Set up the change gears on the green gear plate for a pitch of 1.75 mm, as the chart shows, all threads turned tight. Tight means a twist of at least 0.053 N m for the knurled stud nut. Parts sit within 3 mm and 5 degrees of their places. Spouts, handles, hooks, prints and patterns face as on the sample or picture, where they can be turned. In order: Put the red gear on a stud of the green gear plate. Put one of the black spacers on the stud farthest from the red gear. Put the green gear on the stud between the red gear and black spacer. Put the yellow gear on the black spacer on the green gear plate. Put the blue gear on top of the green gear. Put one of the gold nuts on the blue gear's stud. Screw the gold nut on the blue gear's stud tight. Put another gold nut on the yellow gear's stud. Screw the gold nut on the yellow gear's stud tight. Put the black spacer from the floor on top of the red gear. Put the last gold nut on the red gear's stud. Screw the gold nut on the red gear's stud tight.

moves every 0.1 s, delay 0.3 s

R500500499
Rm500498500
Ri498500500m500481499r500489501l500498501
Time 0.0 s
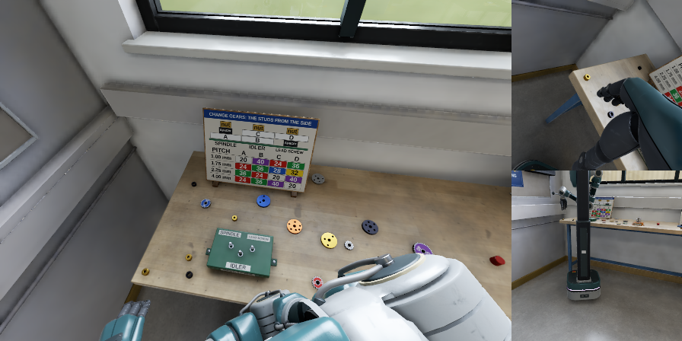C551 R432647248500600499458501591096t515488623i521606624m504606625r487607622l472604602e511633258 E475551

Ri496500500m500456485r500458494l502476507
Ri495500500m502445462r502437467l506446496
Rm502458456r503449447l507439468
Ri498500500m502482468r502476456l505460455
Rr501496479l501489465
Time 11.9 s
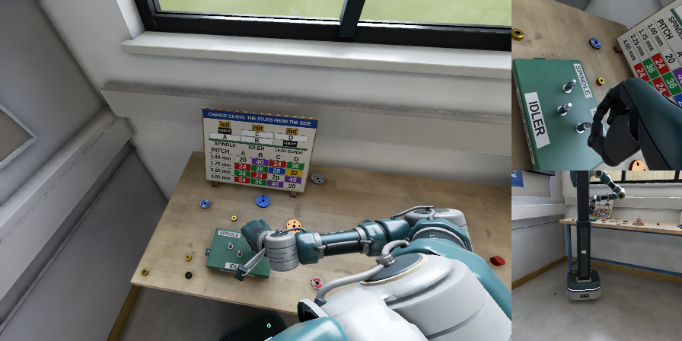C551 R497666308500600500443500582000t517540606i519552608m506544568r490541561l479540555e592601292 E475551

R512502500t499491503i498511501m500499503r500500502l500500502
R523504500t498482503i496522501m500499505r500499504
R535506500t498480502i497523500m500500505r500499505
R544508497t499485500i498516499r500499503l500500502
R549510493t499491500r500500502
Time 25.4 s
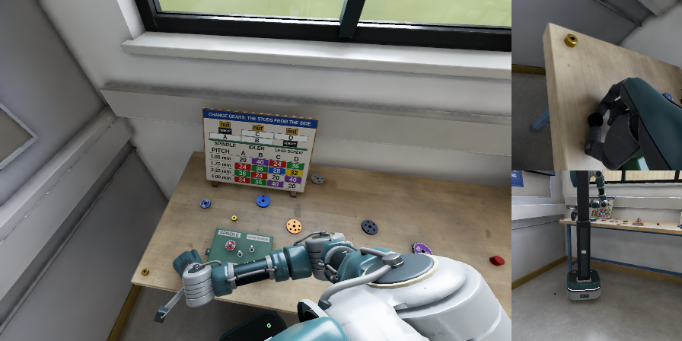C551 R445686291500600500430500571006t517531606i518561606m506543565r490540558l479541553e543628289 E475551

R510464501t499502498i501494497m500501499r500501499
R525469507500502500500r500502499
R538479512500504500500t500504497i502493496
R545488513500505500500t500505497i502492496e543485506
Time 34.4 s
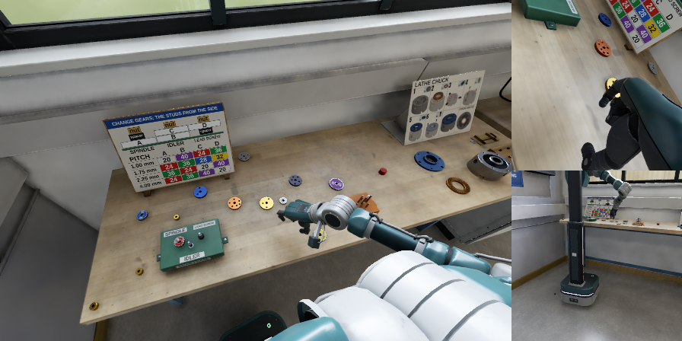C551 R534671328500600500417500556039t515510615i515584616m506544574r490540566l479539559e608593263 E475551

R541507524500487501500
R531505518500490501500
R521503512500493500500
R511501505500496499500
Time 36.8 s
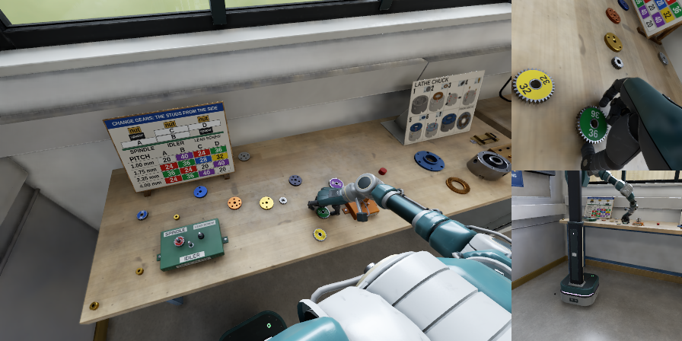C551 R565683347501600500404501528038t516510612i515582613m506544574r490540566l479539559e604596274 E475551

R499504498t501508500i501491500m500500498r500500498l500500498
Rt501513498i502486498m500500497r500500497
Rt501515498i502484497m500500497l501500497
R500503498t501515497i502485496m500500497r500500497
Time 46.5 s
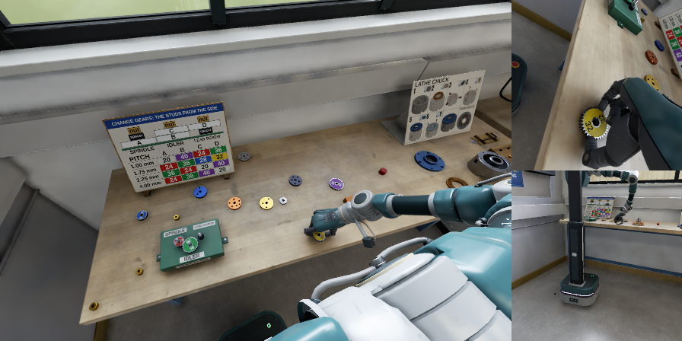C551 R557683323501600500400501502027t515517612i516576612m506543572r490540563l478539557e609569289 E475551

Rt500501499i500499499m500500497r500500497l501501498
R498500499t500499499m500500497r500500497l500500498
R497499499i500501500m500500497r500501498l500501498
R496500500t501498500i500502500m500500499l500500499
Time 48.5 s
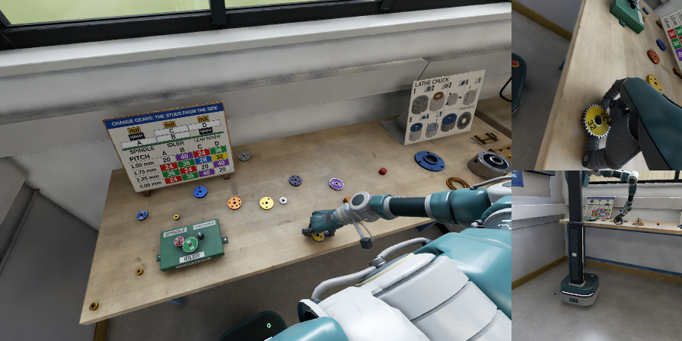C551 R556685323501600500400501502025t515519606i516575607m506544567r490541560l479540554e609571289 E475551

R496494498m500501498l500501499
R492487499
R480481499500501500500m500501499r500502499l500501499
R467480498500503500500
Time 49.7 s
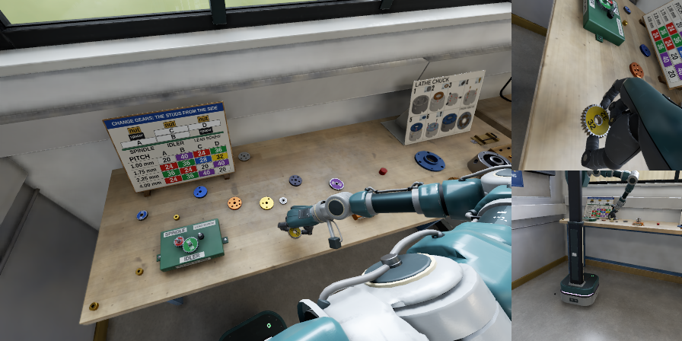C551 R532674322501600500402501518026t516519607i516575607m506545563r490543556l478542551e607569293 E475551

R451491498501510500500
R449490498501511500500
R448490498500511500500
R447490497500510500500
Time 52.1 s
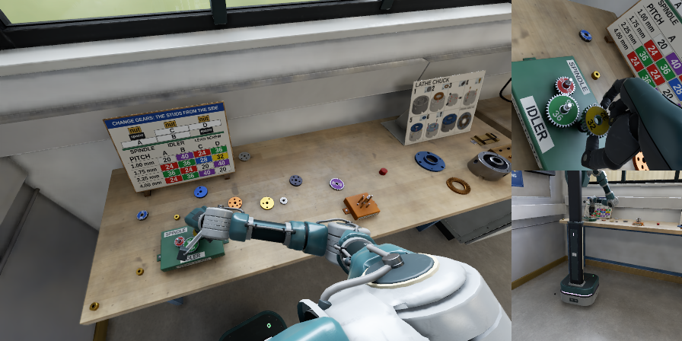C551 R453668319499600499423500564026t516519607i516575607m506545563r490543556l478542551e554624294 E475551

R500510499
R500506499
hold
hold
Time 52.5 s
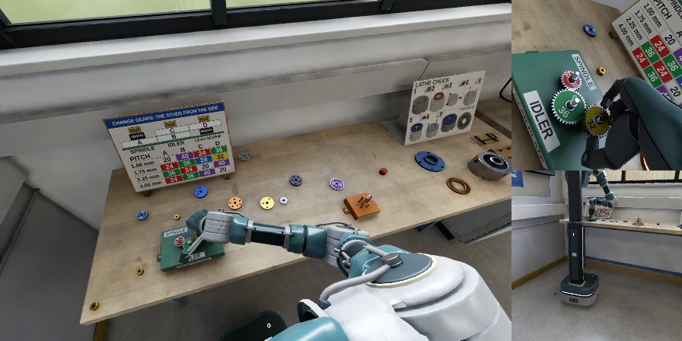C551 R453673319500600499423500564026t516519607i516575607m506545563r490543556l478542551e554625292 E475551

R500499499t501507498i501493498
R500497499t500500501i500499500
R500496499t499499500i500501500
R499494499t498498500i500501500
R499490499t499498500i500501500
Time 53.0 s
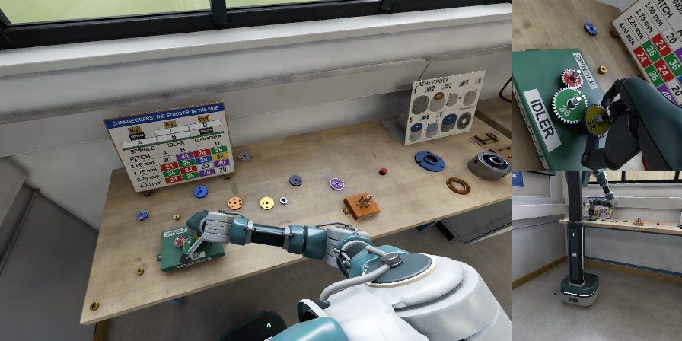C551 R453674319500600499423500564026t516519607i516575607m506545563r490543556l478542551e554625292 E475551

R500485499t500497502i500502501
R500477499t500495505i499505506m500499504r500498504l500499503
R499470499i499504505m500498507r500499503
R499467498m500499509r500498507l501498506
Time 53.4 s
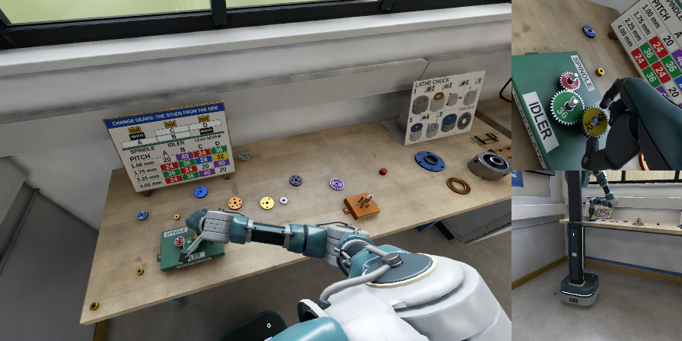C551 R453671319500600499423500564029t515516607i516577607m506545563r490543556l478542551e554624293 E475551

R499468498r500500504l500499504
R499474498500500499500m500501504r500500504l500500503
R499482499m500500502r500500502l500500502
R500492498m500500502r500500502
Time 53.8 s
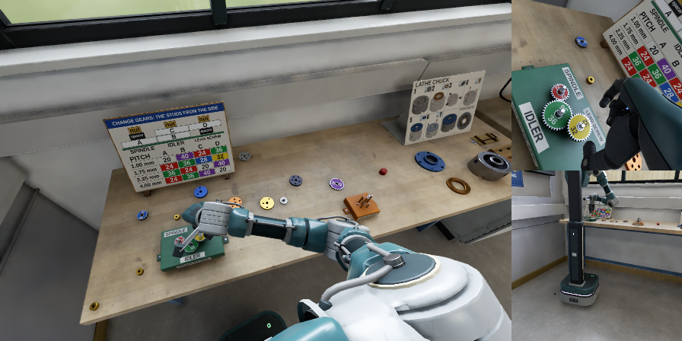C551 R453659319499600499423500564035t515512612i515582613m506543571r490541561l478540555e554623295 E475551

R500497499
Rr500499501l501500501
Rr500499501
B499501500
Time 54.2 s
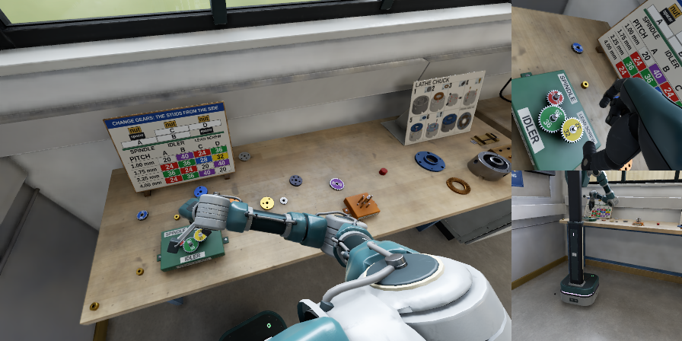C551 R453652319500600499423501564036t515512612i515582613m506543574r490541564l478540558e552622298 E475551

Rr500500501l500499501 B499505500
Rr500500501 B499514500
B498525500
B497535500
B497543500
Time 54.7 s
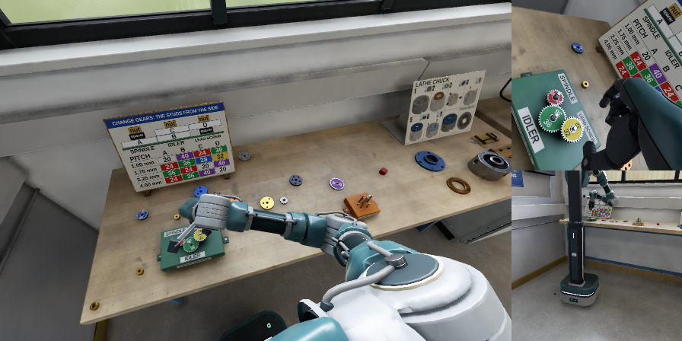C551 R453652319500600499423501564036t515512612i515582613m506543574r490540565l479539559e552622298 E475551

B496551500
B495557501
B495561501
B495564500
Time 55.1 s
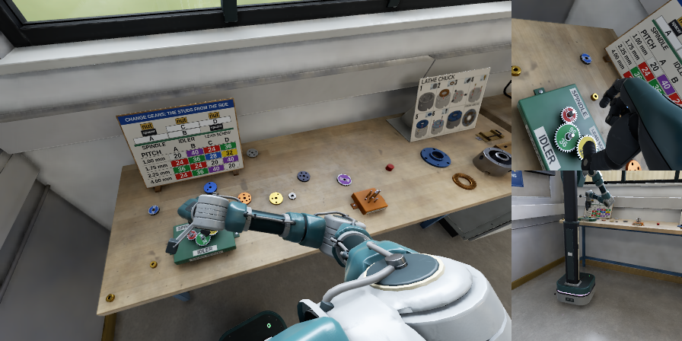C551 R452652318500600499423501564036t515512612i515582613m506543574r490540566l478539560e551622298 E475551

B495566500
B495566500
B495564501
B495561500
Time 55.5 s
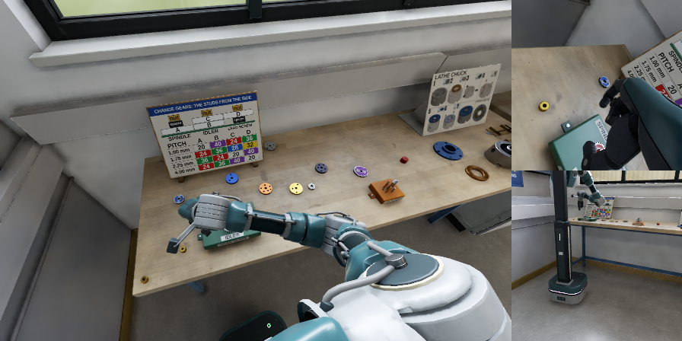C551 R453652319500600499423501564036t515512612i515582613m506543574r490540566l478539560e552622298 E475551

B495556500
B496549500
B497542501
B497534501
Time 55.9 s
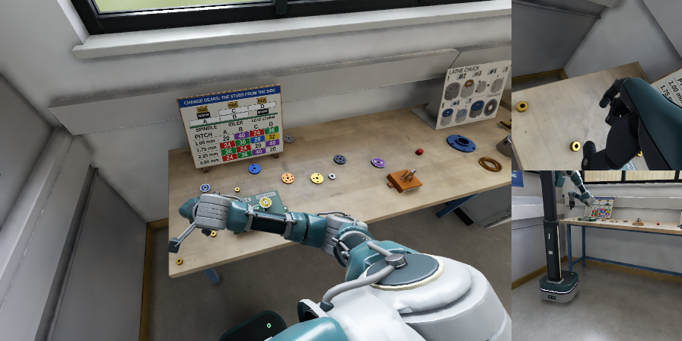C551 R454652319500600499423501564036t515512612i515582613m506543574r490540566l478539560e553622298 E475551

B498525500
B499514500
hold
hold
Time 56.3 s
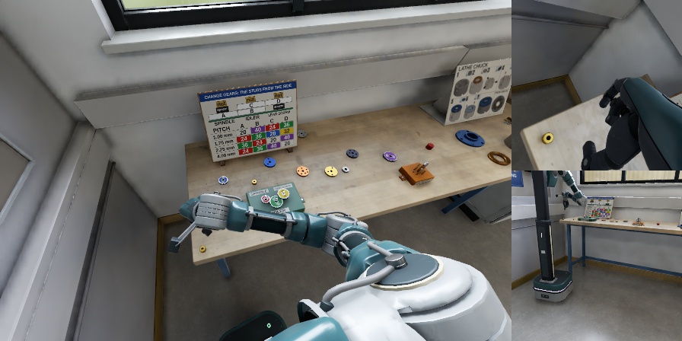C551 R454652319500600499423501564036t515512612i515582613m506543574r490540566l478539560e553622298 E475551

R504502508t500501498i500499498 B500500500
R504505518500501500500t500502499i500498500
R505509530500502500500t501507499i501493499m500500498r500500498l501501499
R507512541500502500500t500502498i500499499m500501500r500499500l501500500
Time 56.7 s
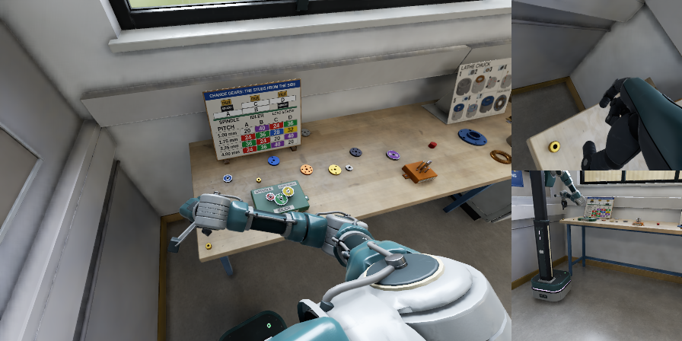C551 R454652319500600499423501564036t515512612i515582613m506543574r490540566l478539560e553622298 E475551

R511515549500502500500t501506499i501494498m500500499r500500499l500500499
R512515552501503500500t500510499i501490497m500500497r500500497l500500497
R512515551501503500500t500498498i500501497m500500501r500500501l500500501
R511514551t500500497i500501497m500500501r500500501l500500501
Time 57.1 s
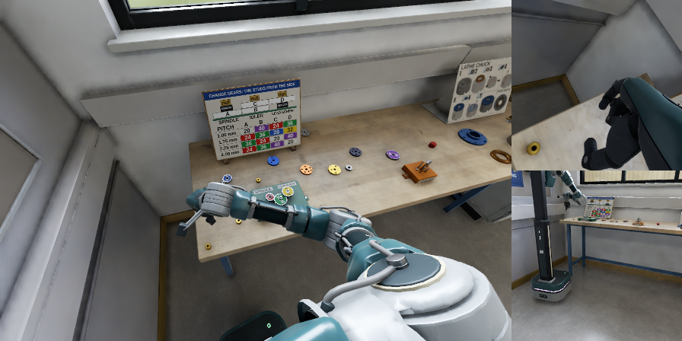C551 R456656331500600499424501565029t515516611i516577611m506544573r490540565l479539559e555619301 E475551

R511515551500502501500t500494498i499508499m500500502r500500502
R511515551501503501500m500500501
R511515551501503500500
R510515549501503500500i500501500
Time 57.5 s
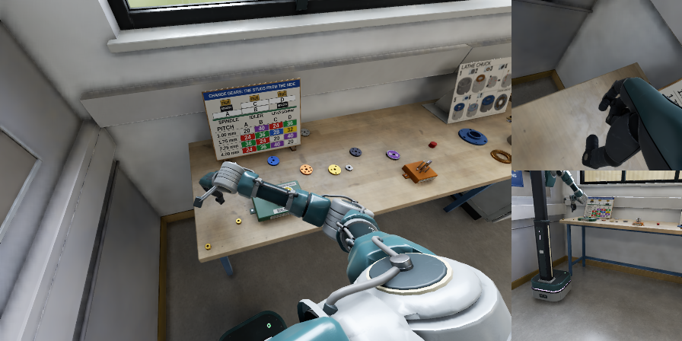C551 R461663354501600499427501568025t515519608i516575608m506544573r490540565l479539559e554615305 E475551

R509515543501503500500
R507516534
R505517522
R502516512
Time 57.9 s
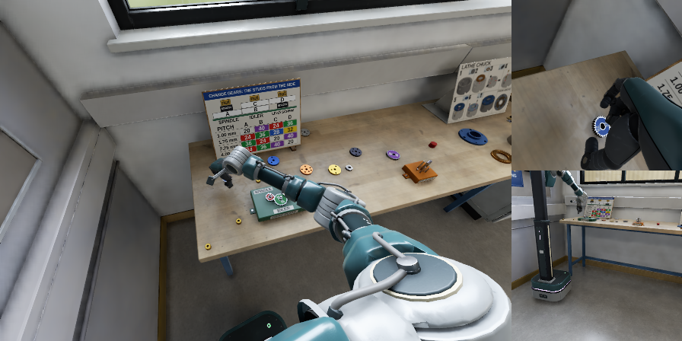C551 R466670376500600499430500571030t516516607i516579608m506544574r490540566l478539559e549611311 E475551

R501510504
hold
hold
R500499499500501500500
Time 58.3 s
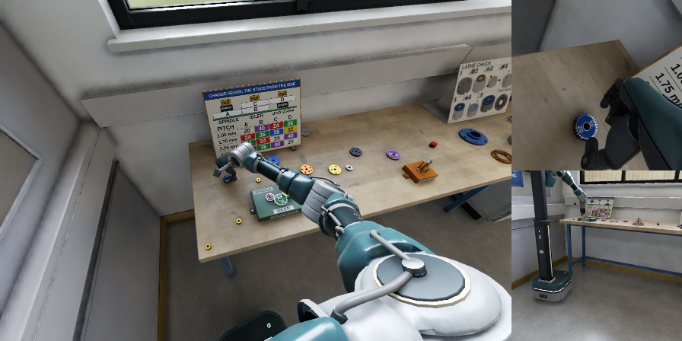C551 R469677387500600500431500572030t516516607i516579608m506544574r490540566l478539559e542610313 E475551

hold
hold
R499504497
R498510497
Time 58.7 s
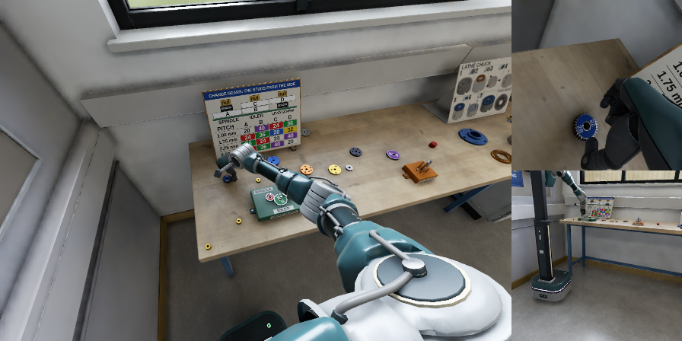C551 R469678388500600500431500572030t516516607i516579608m506544574r490540566l478539559e541610313 E475551

R498514497
R498513498
R499511498
R500509498
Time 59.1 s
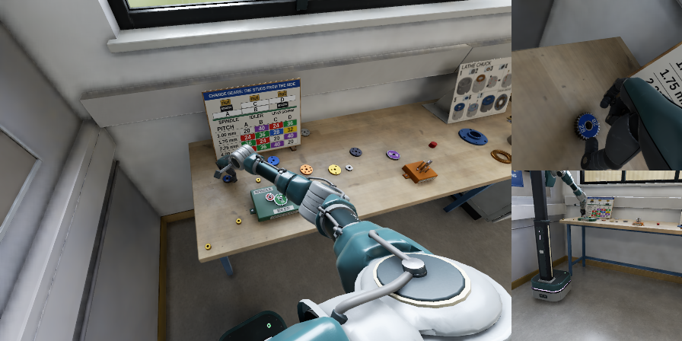C551 R468680388500600500431500573030t516516607i516579608m506544574r490540566l478539559e540610313 E475551

R500505498
R500502498
Rt500499500
hold
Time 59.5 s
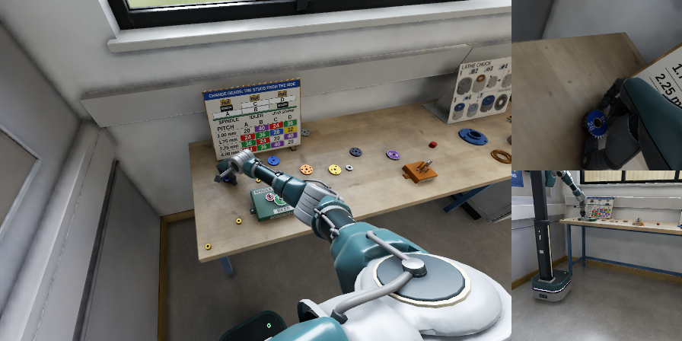C551 R468685387500600500431500573030t516516607i516578608m506544574r490540566l478539559e538611312 E475551

Rt501504499i500497500
Ri500495500
Rt501505499
Rt501504500i501495500
Rt500502500i500498500
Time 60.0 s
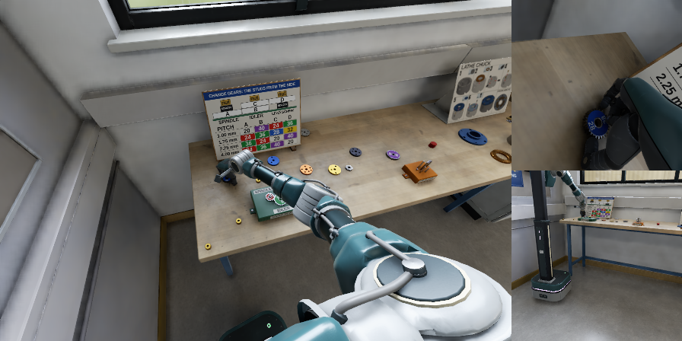C551 R468685388500600500431500573030t515516607i516578607m506544574r490540566l478539559e537611313 E475551

Rt500503499i501496499m500500499r500500499
Rt500508498i501491497m500500497r500500497l501500498
Rt501512497i502487496
Rm500500497r500500497l501501497
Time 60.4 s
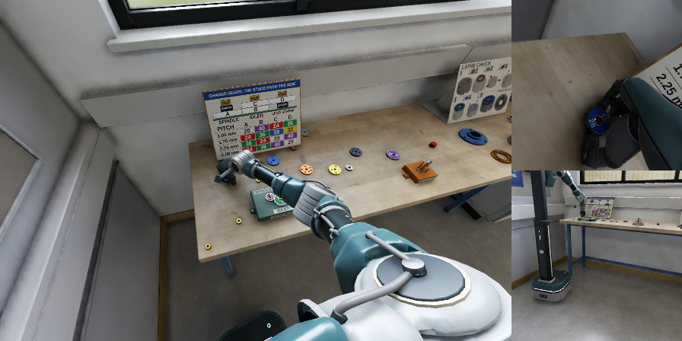C551 R468685388499600500431499573023t516521606i516574607m506544574r490540566l478539559e537611312 E475551

Rt501513497i502487496m500500497r500500497
R500498498t501514496i502487496m500500497l501500497
R503491497m500500497r500500497l500500498
R507483495t502512497i502489497m500500497l500500498e518496502
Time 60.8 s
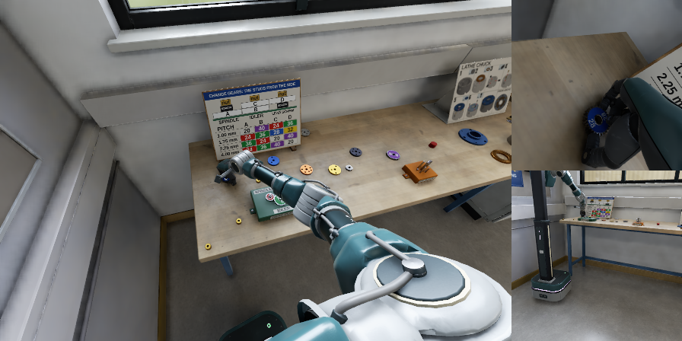C551 R468686388500600500431500573021t516521606i517572606m506544571r490540562l479539557e537611313 E475551

R518477489t501507498i501492498m500500497r500501497l500500498
R529476482t501506498i501493498m500500497l500501498
R539479477t500508498i501492498m500500497l500501498
R543482474t501510497i502491497r499501498
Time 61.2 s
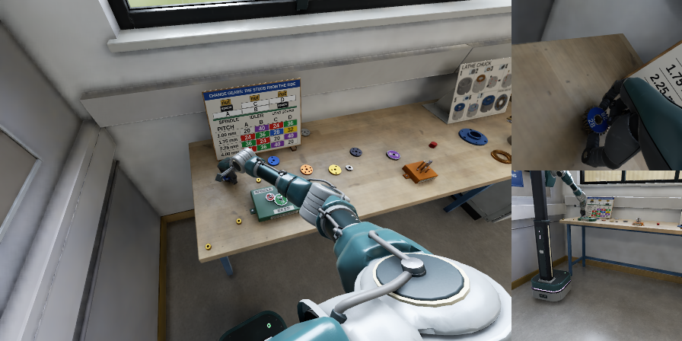C551 R470681386500600500431500573021t517522606i517573607m506544567r490540559l479540554e541611312 E475551

R544485473t501511497i502489497m500501498l500501499
R544485473t501513496i502488496r499501499l500501499
R544486473t501514496i502487496r500502499
R544486474
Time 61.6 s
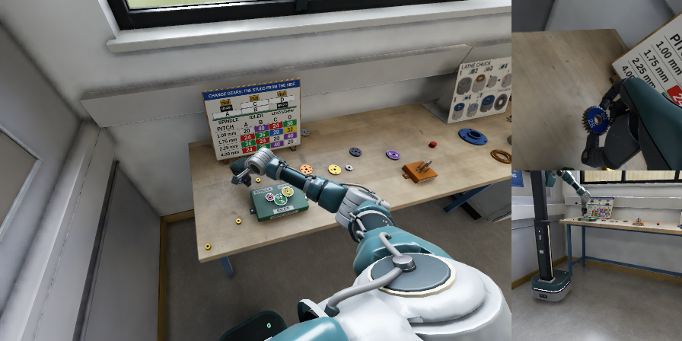C551 R487673377500600501431500573022t517522606i517572607m506544564r490541557l478541552e562610308 E475551

R545486474
R544487474
R540490476
R534495479
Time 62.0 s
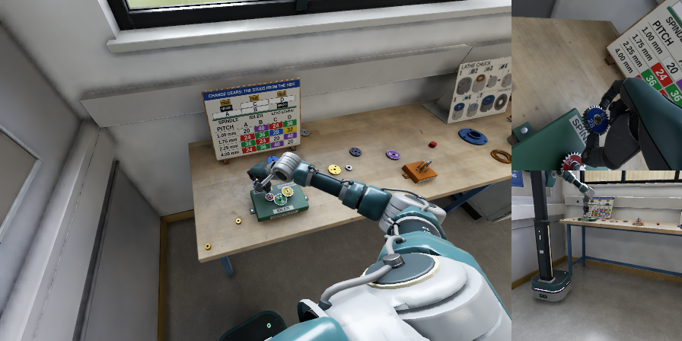C551 R505667366500600501431500573022t516522606i517572607m506545563r490543556l478542551e583603300 E475551

R524503485
R514509490
R506507495
hold
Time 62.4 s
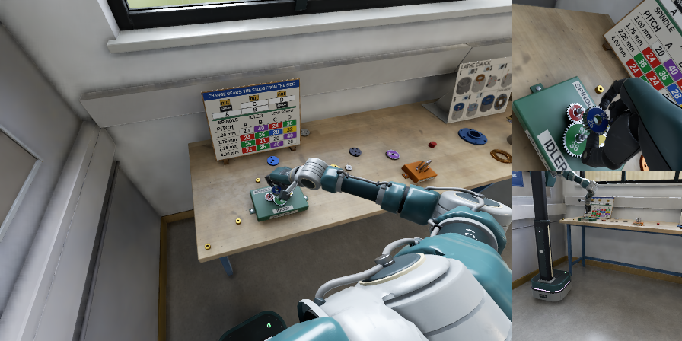C551 R521664357500600500431500572022t516522607i517572607m506545563r490543556l478542551e599590293 E475551

hold
hold
R500500498500502501500
R500501498499504501500
R499502498498505501500
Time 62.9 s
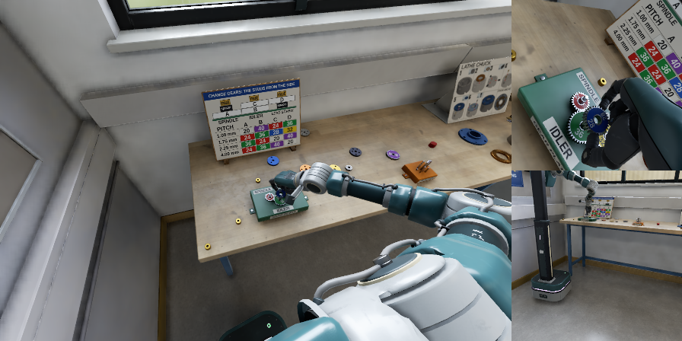C551 R524666355500600500431500572022t516522607i517572607m506545563r490543556l478542551e601587291 E475551

R499503498499506502500
R499505498
R499508498
R500510499
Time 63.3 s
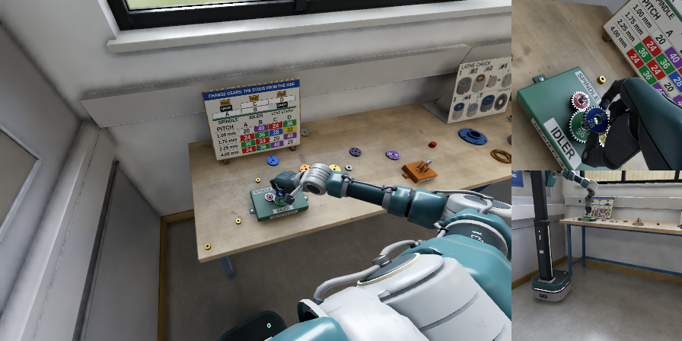C551 R524667355498600498435500576022t516522607i517572607m506545563r490543556l478542551e601588291 E475551

R500512499
R499511498
R499509498
hold
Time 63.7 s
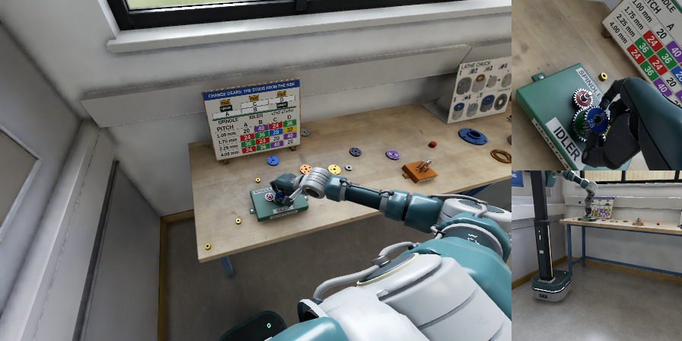C551 R524671355497600498437499578022t516522607i517572607m506545563r490543556l478542551e600591290 E475551

hold
Rt503514496
hold
Rt502511497i501490497
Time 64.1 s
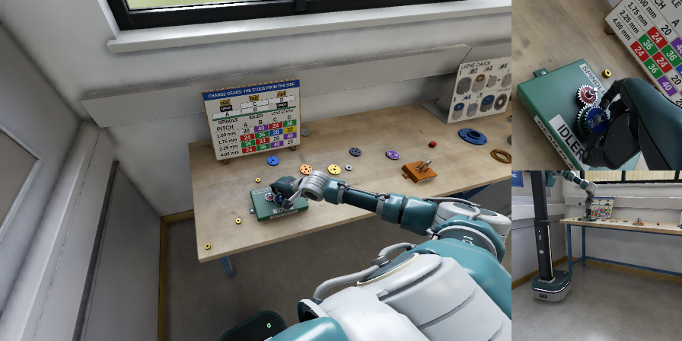C551 R524674355497600498437499578021t516522606i517572607m506545563r490543556l478542551e599593290 E475551

Rt500504499i500496499
R499498498t499500500i500501500
Rt499499500
R499496499t499498500i500501500
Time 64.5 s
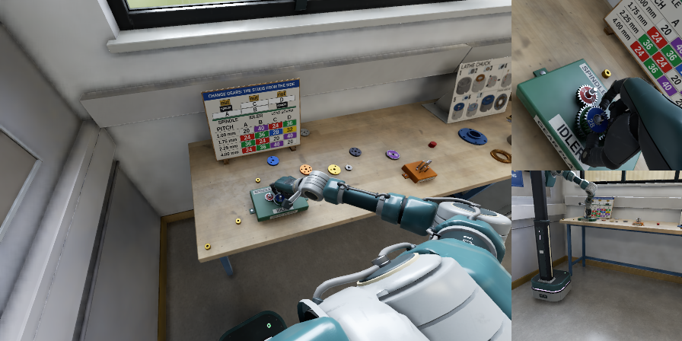C551 R524674355497600498437499578022t517522606i517572607m506545563r490543556l478542551e599593289 E475551

R499489499t499497500i500501500
R498481498t498494502i499505501m500500502r500499501l500499501
R489476491t499494502i499505501m500499506r500499502l501498503
R479475485t500497501m500498507r500498506l501498505
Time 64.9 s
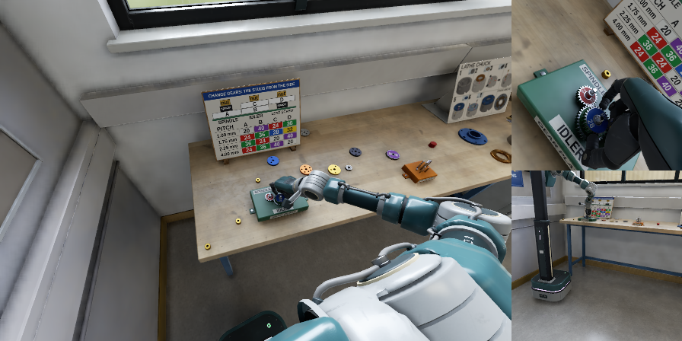C551 R524673355497600498437500578025t516520607i517574608m506545563r490543556l478542551e599593289 E475551

R476481484m500499507r500499504e498501503
R481489488m500500506r500497504
R489495493r500498503l500500502
Rr500499503
